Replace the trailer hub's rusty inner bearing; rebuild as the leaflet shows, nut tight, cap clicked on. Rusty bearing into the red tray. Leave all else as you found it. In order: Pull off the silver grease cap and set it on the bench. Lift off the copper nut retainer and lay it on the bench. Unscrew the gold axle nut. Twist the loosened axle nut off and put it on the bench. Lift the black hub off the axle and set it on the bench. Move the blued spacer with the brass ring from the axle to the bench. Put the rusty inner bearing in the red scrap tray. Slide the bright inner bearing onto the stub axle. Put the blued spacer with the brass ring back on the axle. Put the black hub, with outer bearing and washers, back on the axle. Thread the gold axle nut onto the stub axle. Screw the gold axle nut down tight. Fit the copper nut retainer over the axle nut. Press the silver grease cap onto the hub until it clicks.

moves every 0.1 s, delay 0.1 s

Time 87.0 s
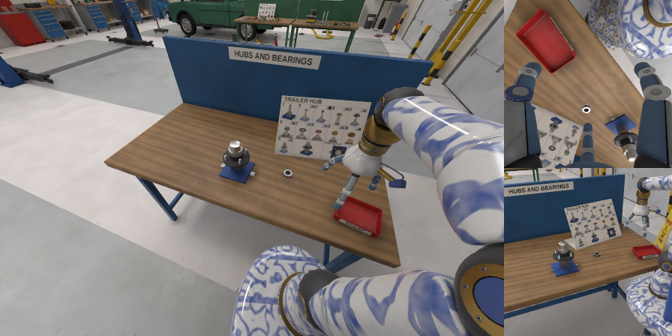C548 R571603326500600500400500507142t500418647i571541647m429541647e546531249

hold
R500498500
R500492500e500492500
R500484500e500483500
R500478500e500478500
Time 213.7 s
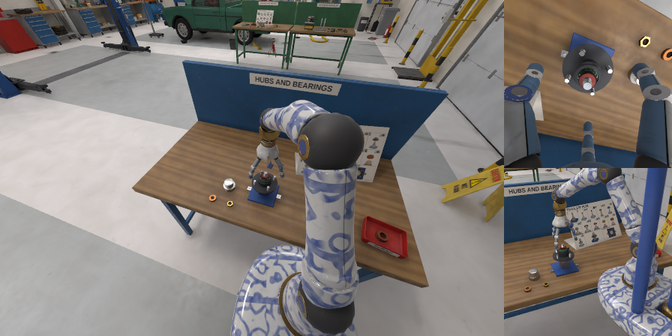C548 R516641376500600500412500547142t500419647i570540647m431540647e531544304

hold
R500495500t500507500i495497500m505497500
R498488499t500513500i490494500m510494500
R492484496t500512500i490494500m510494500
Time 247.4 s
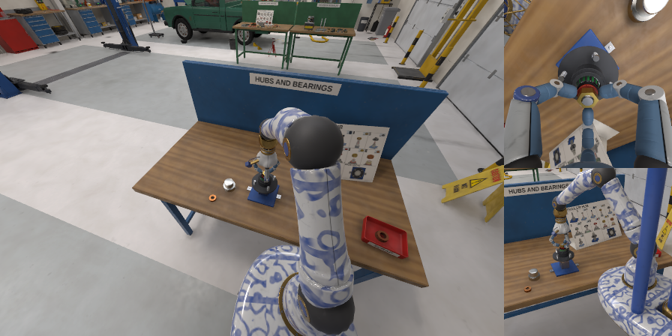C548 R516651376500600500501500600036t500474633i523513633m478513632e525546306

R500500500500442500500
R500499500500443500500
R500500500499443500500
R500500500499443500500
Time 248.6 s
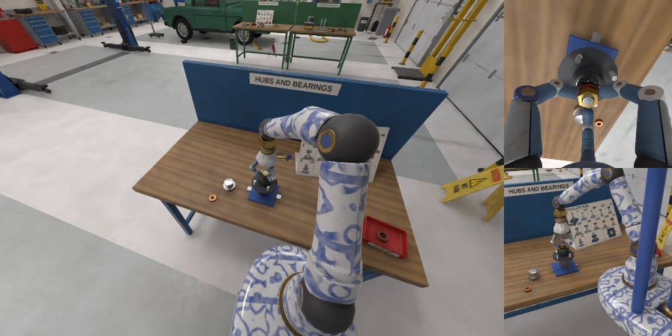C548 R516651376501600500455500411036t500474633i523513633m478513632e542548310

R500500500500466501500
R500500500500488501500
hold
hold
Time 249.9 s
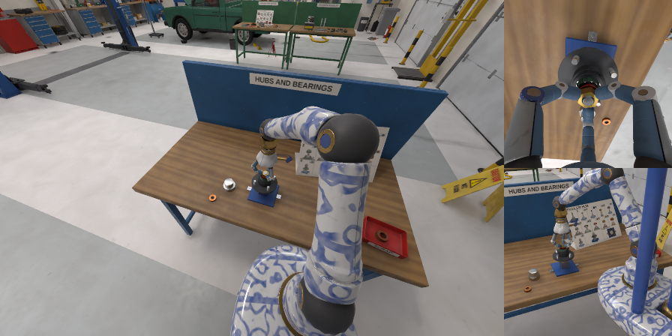C548 R516651376500600500427500431024t500480633i517510633m483510632e541548310

R500499500499560500500t500518486i475485476m526486476
R500498500500559500500t500516489i479484480m525490480
R500498500500559500500t500514490i481485482m523491482
R500499500500560500500t500513491i483486484m522492484e483499497
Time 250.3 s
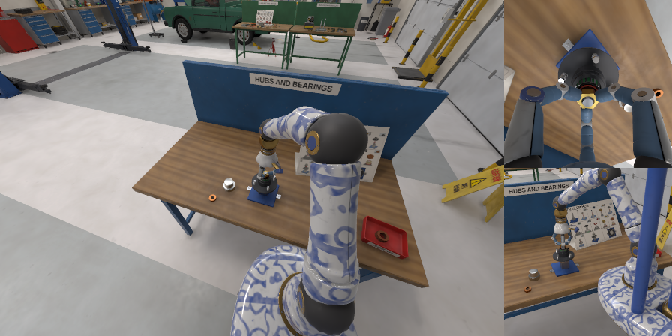C548 R516651376500600500401500513022t500481631i515511632m482508632e536547308

R500499500500560500500t500511492i484486486m520493486
R500499500500559500500t500510493i485487487m519494487
R500499500500559500500i486487488m519495488
R500499500500559500500t500510494i487488488m518495488
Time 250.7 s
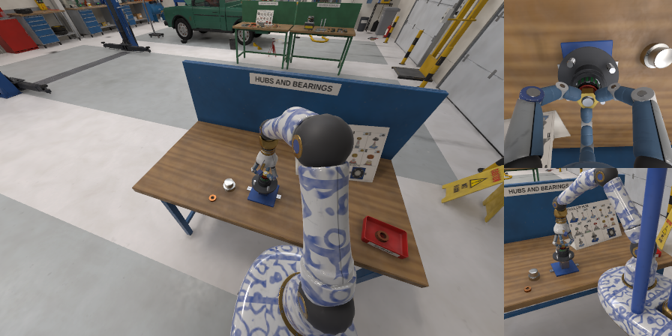C548 R516651376500600500447500585022t500481631i515511632m482508632e529546307

R500499499500559500500
R500499499500559500500i487488488m518496489
R500499499500560500500
R500499499500560500500
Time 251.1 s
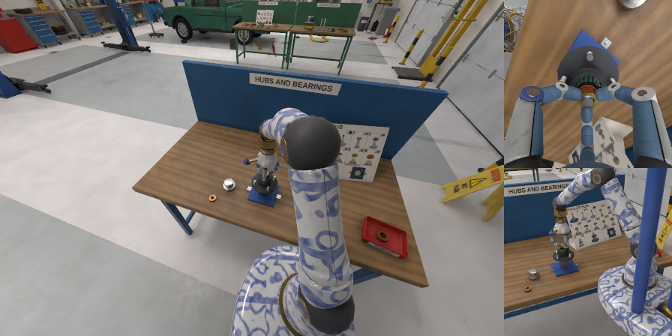C548 R516651376500600500531500595022t500481632i516511632m483508632e524547306

R500499499500558500500
R500499499500552500500
R500499499500545500500
R500499500500537500500
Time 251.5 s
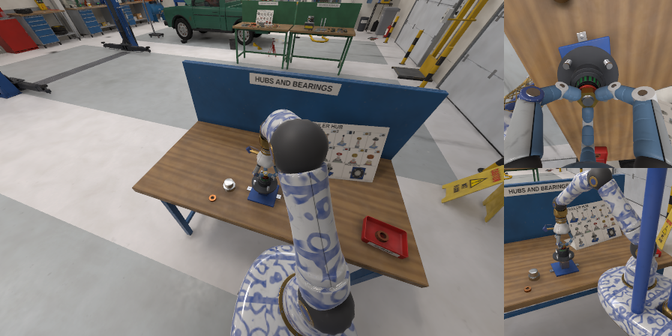C548 R516651376500600500591500542022t500481632i517510632m484509632e519547305

R500499500500530500500
R500499500500523500500
R500499500500517500500t500510493i486487487
R500499500500510500500t500508495i488488490m514496491
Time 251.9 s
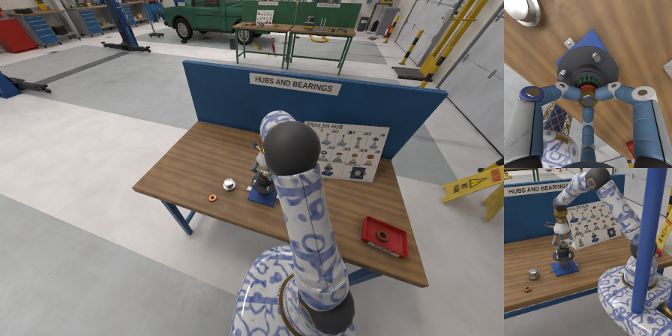C548 R516651376500600500600500502022t500481632i517510632m484509632e516548305

Rt500506496i491490492m511497493
hold
Rm511497493
Rt500505497i492493494m509497495
Rt500502499i497498498m503499498
R499500500t500499500i500501500m499500500
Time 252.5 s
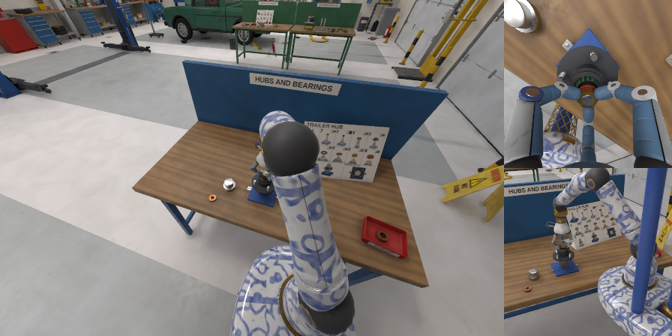C548 R516651376500600500600500496023t500480632i517509632m484510631e515548305

Ri501501500
Rt500498500i502501500m498501500
R500501500t500497500i502501500m498501500
R500503500t500496500i504501500m497502500
R500504500i503501500m497502500
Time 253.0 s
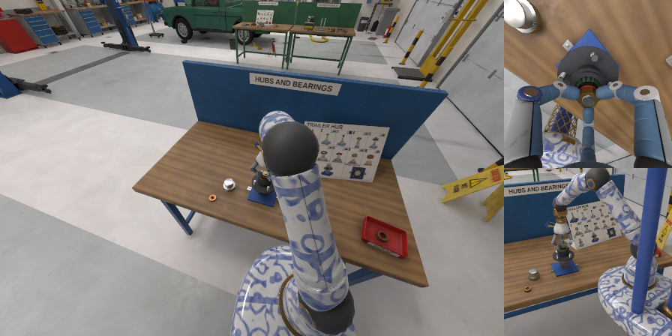C548 R516651376500600500600500496028t500478632i519511632m482511632e515548305

Ri502501500
R501501499i501501500
Rm499500501
R500500500m499500501
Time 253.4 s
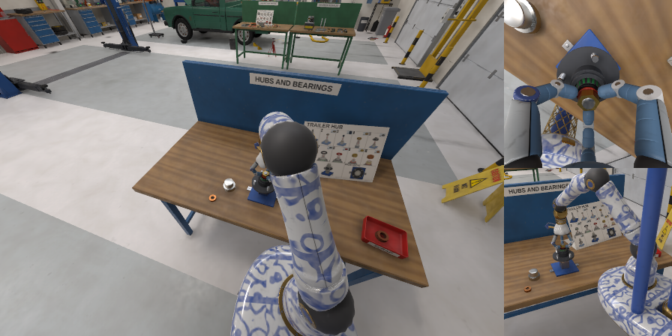C548 R516652376500600500600500496034t500475632i522512633m479513632e515549305

hold
R500500500
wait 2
Rt500505501i495498500m504497500
R500500501
Rm504497500
Rt500499500i499500500m501499500
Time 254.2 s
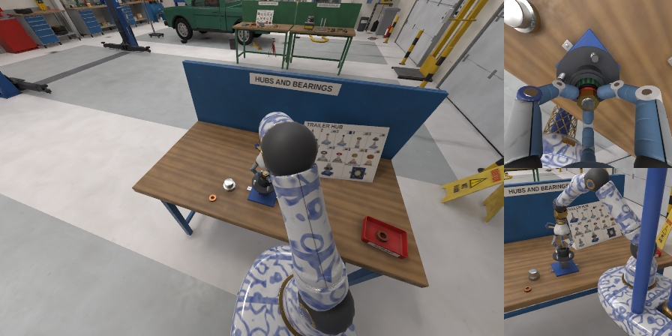C548 R516653376500600500600500496028t500478633i519511633m481511633e515549305

Rt500502498i496497497m505497497
Rt500503498i495497497m506497497
R500499500
R500498500t500504498i494497497m506497497
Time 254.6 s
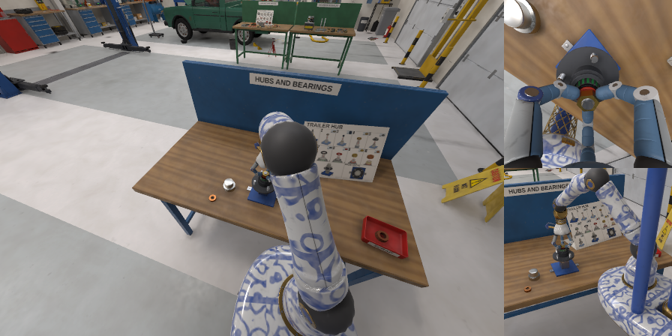C548 R516652376500600500600500496027t500478633i518511632m481510633e515549305

hold
R500498501t500505497i493496496m507496496
R500499500i492496495m508495495
R499499499t500506497i491495495
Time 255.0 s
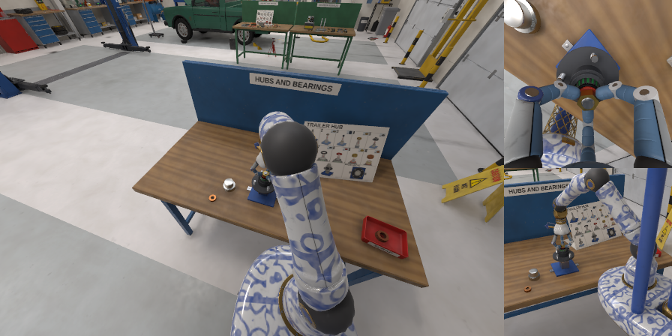C548 R516652376500600500600500496027t500478633i518510633m482511633e515549305

R500499499t500507496i491495494m509494494
R502499499i490495494m510494494
Rt500508495i489494493m510493493
hold
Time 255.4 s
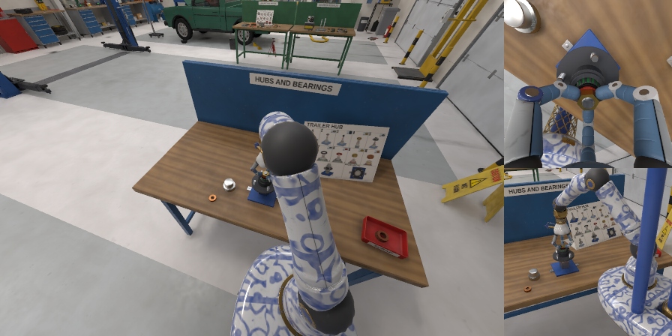C548 R516652376500600500600500496027t500478633i518510633m482511633e515548305

Rt500509495i487494492m511492492
Rt500509494i487494491m512492491
Rt500507496i489495494m510494494
Rt500503499i496498498m503498498
Rt500499500i501500500m499500500
Rt500498500i501501500m499501500
R500499500500499500500t500497500i502501500m498501500
R499498500500494500500t500498500
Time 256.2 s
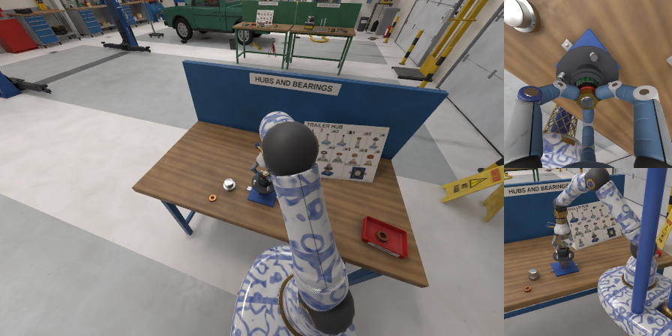C548 R516652376500600500600500496027t500478633i519510633m482511633e515548305

R499498501500491500500i501501500m498501500
R499498501500493500500t500501500
R500498500
hold
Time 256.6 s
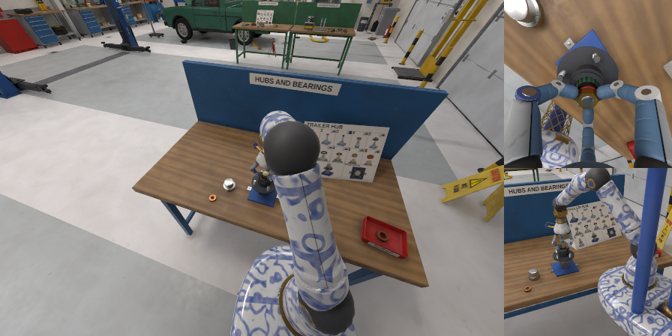C548 R516651376500600500600500505031t500476633i520511633m480512633e516548305

hold
hold
Rt500503500i497499500m503498500
R500500500500501500500t500505500i495498500m505497500
R500500500500500500500t500505500
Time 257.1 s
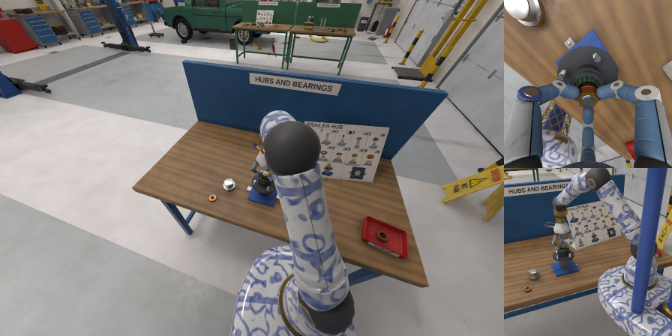C548 R516651376500600500600500506029t500478633i519511633m480512633e516548305

Rt500504500i496498500m504497500
R500499500500500500500t500508494i488493491m512493491
R500500500500502500500t500517486i477486478m523486478
R500500500500503500500t500522481i472483470m528484470
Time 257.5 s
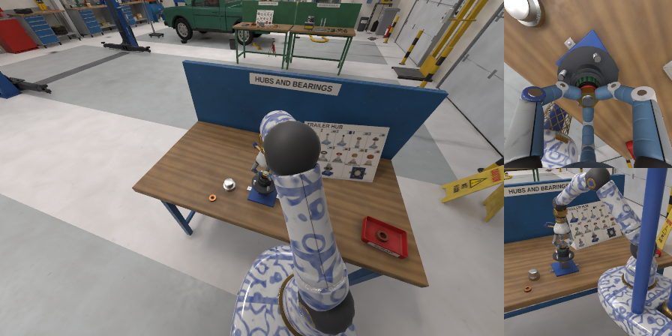C548 R516651376500600500600500505022t500481633i516510633m483510633e516548305

R500499500500503500500t500520485i474485475m526485475
R500499500500504500500t500519486i475485476m525485476
R500499500500505500500t500518486i475486477m524485477
R500500500500499500500
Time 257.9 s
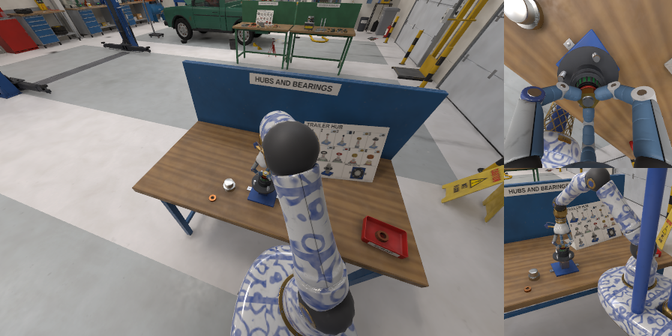C548 R516651376500600500600500502022t500482632i517510632m484510632e516548305

hold
hold
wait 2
R500500500500500500500t500510493i485491489m515491489
Rt500501499i498499499m502499499
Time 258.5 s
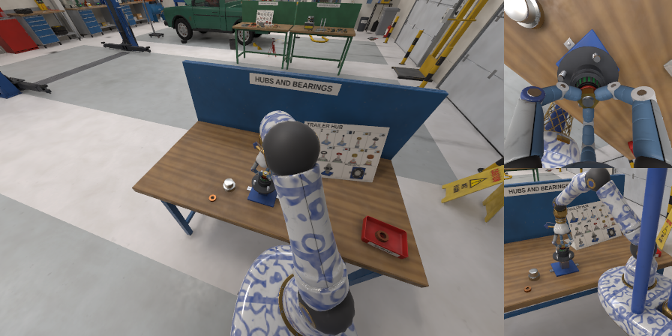C548 R516651376500600500600500503022t500482632i516510632m484510632e516548305

R500499500500499500500t500499500i501500500m499500500
Rt500498500i501501500m499501500
R500500500500499500500t500498500i502501500m499501500
R500498500t500497500m498501500
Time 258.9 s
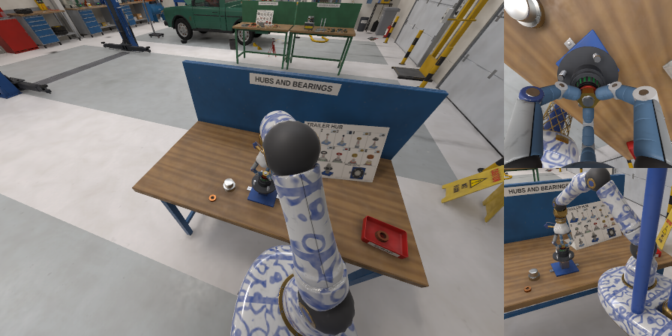C548 R516651376500600500600500505025t500480633i518511633m482511633e516548305

R500490500t500492500i507504500m493504500
R499482500t500490501i509505500m490505500
R494477498t500492500m492504500
R485475498
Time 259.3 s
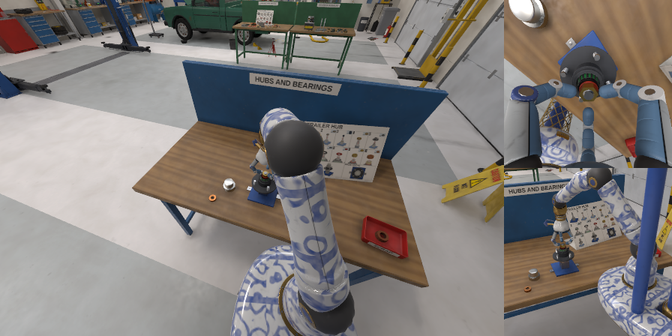C548 R516646376500600500600500505041t500471633i524514633m475515633e517547303

R470483496
R457493494499499500500
R449500493499496500500
R446503492500492500500
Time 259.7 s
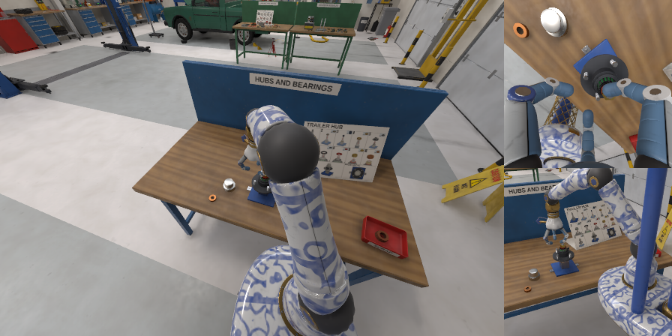C548 R501640374500600500600500507047t500469632i527516633m473516633e514546300

R446508492500485500500
R446511492500478501500
R448516492500475501500
R450521493500475501500
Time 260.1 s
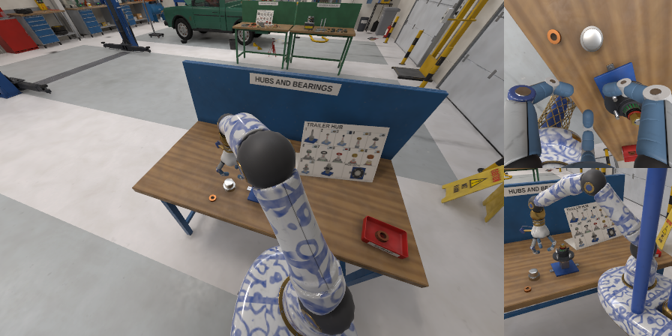C548 R478644371500600500595500531047t500469632i527516633m473516633e506549300

R453527493500475501500
R457533494501476501500
R464540495501476501500
R471546496500476501500
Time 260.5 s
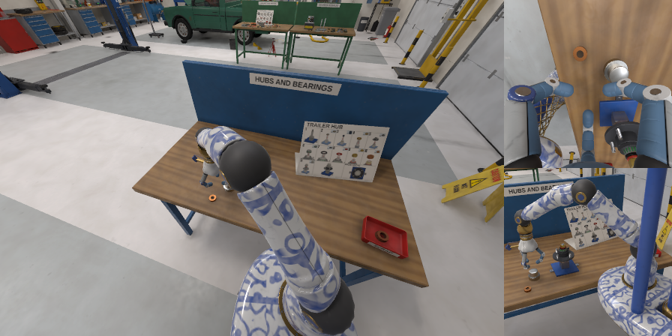C548 R461654368500600500580500560047t500469632i527516633m472516633e497558304

R480549497500476501500
R487548498501478501500
R494540499501484501500
R498529500500492501500
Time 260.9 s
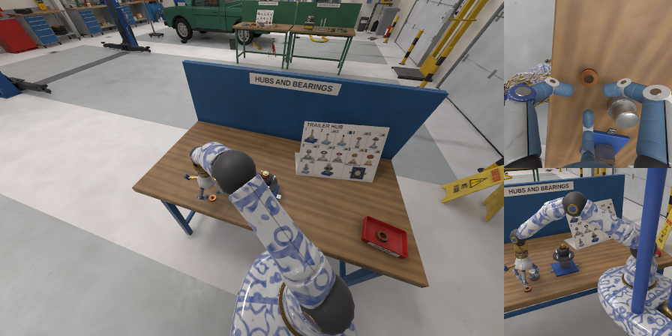C548 R450677367500600500553500585047t500469632i527516633m472516633e490569310

R500519500500497501500
R501511501
hold
R501501500
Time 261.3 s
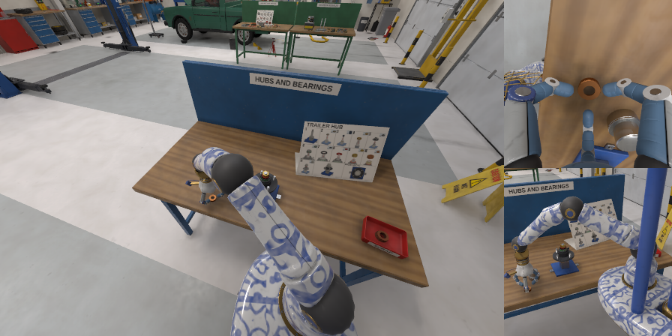C548 R450684367500600500548500587047t500469632i527516633m472516633e489574313

hold
R500500500
hold
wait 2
R499505500
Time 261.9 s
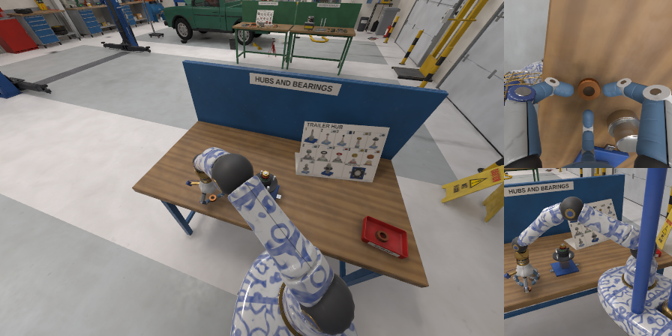C548 R450684367500600500549500587047t500469632i527516633m472516633e489574313

R498511501
R498511501
R500508501
R501506500
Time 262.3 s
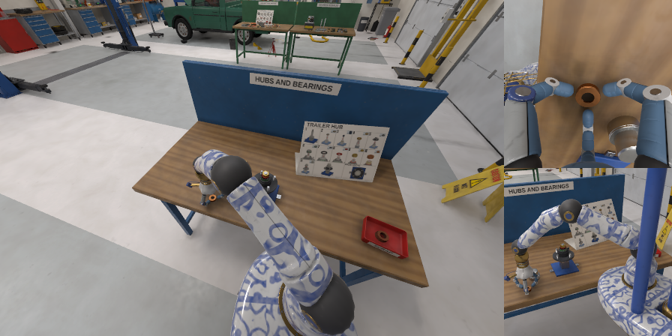C548 R449688367500600500549500587047t500469632i527516633m472516633e488577314

R500503500
R500501500
hold
R500500500
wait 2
Rt500502500i497498500m502499500
